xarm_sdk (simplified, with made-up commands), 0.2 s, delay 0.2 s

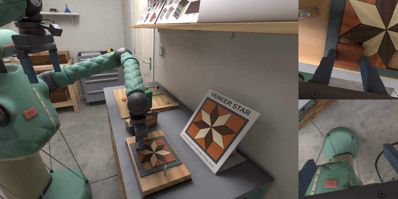R 429 -205 410, 0 0 -100, 0 -100 0, 110. L 727 -168 73, 0 0 -100, 36 -93 0, 40. Camera 783 -668 553, -2 89 -45, 100 2 0
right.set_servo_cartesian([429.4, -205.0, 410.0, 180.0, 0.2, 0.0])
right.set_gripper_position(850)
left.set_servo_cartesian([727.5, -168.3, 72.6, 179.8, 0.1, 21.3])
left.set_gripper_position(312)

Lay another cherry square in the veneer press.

right.set_servo_cartesian([428.8, -205.5, 410.1, 179.9, 0.1, 0.0])
left.set_servo_cartesian([726.7, -167.9, 70.7, 179.8, -0.1, 21.3])
left.set_gripper_position(235)
